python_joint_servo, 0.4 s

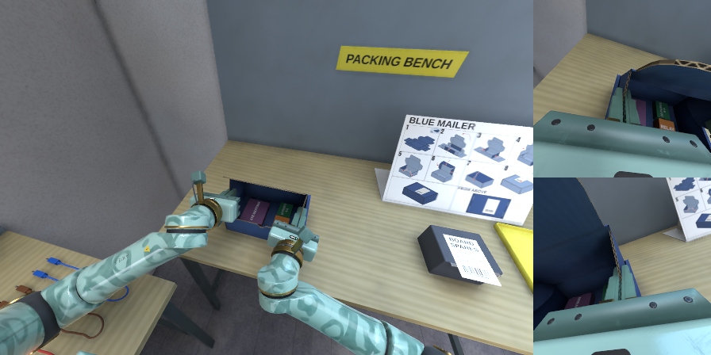R joints 29 8 -71 104 -24 -106 115, 476 -28 971, 97 -20 -12, -21 -98 -8, 2. L joints 22 38 -41 130 15 -80 79, 499 177 991, 90 -9 -43, -8 -100 5, 2. Torso joints 364. Base. Head 9 43. Camera 138 14 1406, 72 12 -68, 16 -99 0
right.servo_j([0.498, 0.148, -1.234, 1.809, -0.419, -1.855, 2.014])
right.gripper.move(0.002)
left.servo_j([0.376, 0.668, -0.717, 2.268, 0.258, -1.398, 1.377])
left.gripper.move(0.002)
torso.move(0.364)
base.move(0.000, 0.000, 0.000)
head.move(0.164, 0.748)

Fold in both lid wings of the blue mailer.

right.servo_j([0.494, 0.139, -1.227, 1.795, -0.414, -1.858, 2.013])
right.gripper.move(0.000)
left.servo_j([0.367, 0.680, -0.716, 2.268, 0.251, -1.369, 1.378])
left.gripper.move(0.000)
